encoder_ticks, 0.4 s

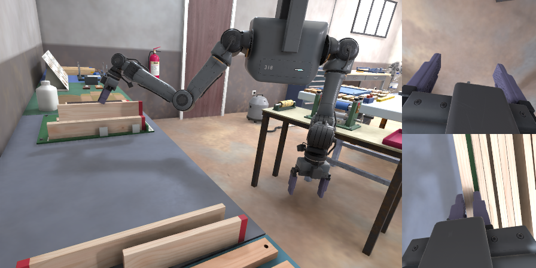R joints 16 30 95 91 -2 -98 -38, 96 -847 194, 25 -39 -88, -85 -53 0, 17. L joints 11 -6 -23 91 -3 -104 27, 460 54 26, 0 0 -100, 0 -100 0, 94. Torso joints 542. Base. Camera 1206 -301 489, -93 -4 -35, -7 99 7
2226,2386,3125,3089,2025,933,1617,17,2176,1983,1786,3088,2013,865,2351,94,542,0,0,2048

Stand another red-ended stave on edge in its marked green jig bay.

2172,2502,3260,2936,1997,966,1540,0,2176,1983,1785,3088,2013,865,2351,94,542,0,0,2048
